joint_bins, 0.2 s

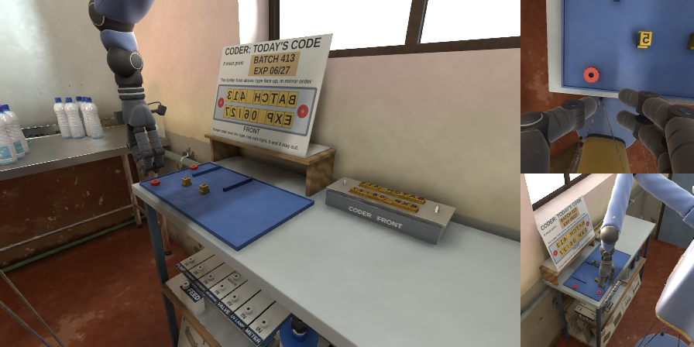R joints 111 5 -111 126 -63 6 -70, 489 118 84, 1 0 -100, 15 -99 0, 25, tips 0 -25 176, 15 23 178, -15 23 178. Torso joints 637. Base. Camera 313 -606 320, 58 73 -36, 78 -63 -2

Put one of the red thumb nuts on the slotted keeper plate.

123 122 126 115 129 126 120 42 128 128 128 128 128 128 128 128 128 128 128 128 128
